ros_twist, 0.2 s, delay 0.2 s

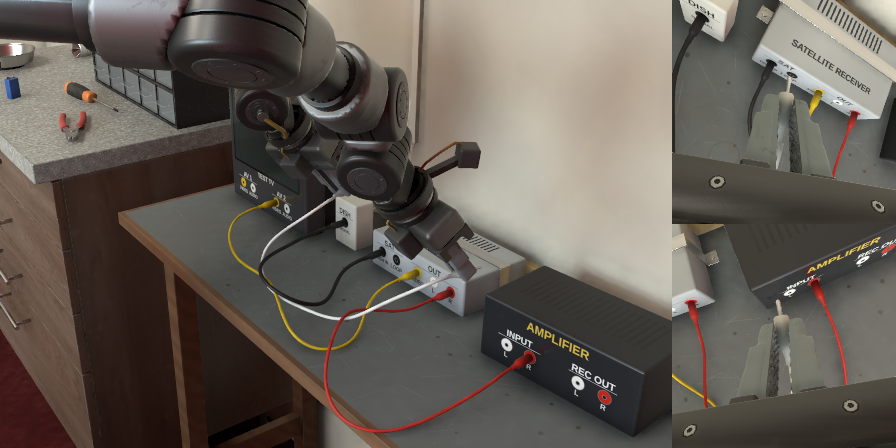R 692 -187 173, 58 18 -80, 30 -95 0, 10. L 599 93 172, 57 24 -78, 61 -76 21, 10. Camera 368 -1046 656, 17 89 -42, 98 -19 0

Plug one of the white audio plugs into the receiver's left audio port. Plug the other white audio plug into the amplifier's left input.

right_twist: {linear: {x: 0.033, y: -0.013, z: -0.201}, angular: {x: -0.01, y: 0.01, z: 0.22}}
right_gripper: {position: 0.000}
left_twist: {linear: {x: 0.097, y: -0.129, z: -0.203}, angular: {x: -0.04, y: 0.00, z: -0.25}}
left_gripper: {position: 0.000}
